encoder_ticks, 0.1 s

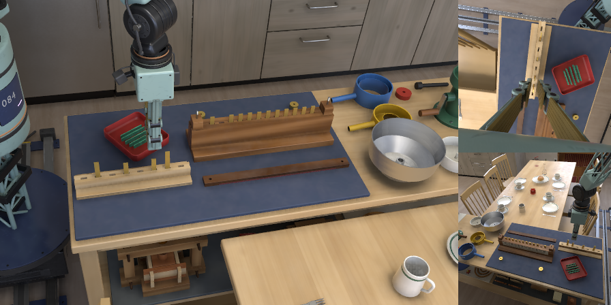R joints 11 33 124 -1 23 -41, 636 -125 161, 0 0 -100, -50 87 0, 18. Torso joints 166. Base. Camera 1019 -1042 1081, -14 70 -69, 96 27 8
2179,2424,3455,2041,2314,1584,18,166,0,0,2048

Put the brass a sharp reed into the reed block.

2179,2433,3456,2040,2306,1585,18,166,0,0,2048
